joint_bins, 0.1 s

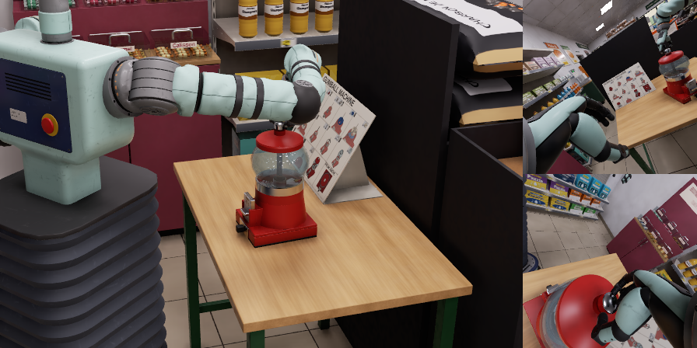R joints 59 57 -53 84 118 -81 -14, 520 -226 304, -5 -14 -99, 35 93 -15, 21, tips 14 16 90, 14 63 92, 6 37 61. L joints 16 26 33 119 112 -128 34, 404 334 372, 11 -34 -93, -88 41 -25, 44, tips 12 -11 105, 18 -67 105, 3 -68 105. Torso joints 362. Base. Camera -1063 -1230 1037, 75 51 -42, 56 -83 0

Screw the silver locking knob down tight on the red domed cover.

133 119 128 111 147 101 95 67 128 128 128 128 128 128 128 128 129 128 128 128 128 128 128 128 138 128 128 128 128 128 128 128 128 128 128 128 128 128
